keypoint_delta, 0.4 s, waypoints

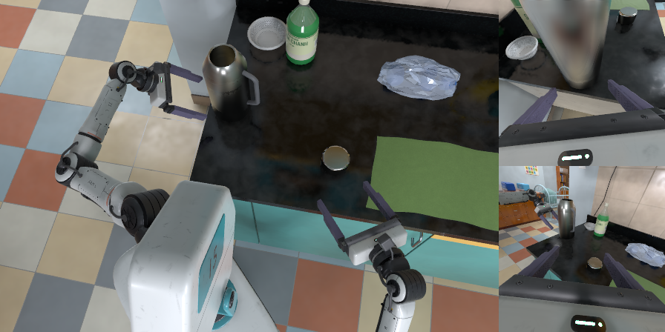R 165 1044 345, -36 35 86, 93 3 38, 112. L -231 1201 733, 70 70 10, 14 0 -99, 128. Camera 1279, -6 92 38, 100 6 0

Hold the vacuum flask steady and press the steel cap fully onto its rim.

R502599620525536509535530479 L503509500498500499501499500
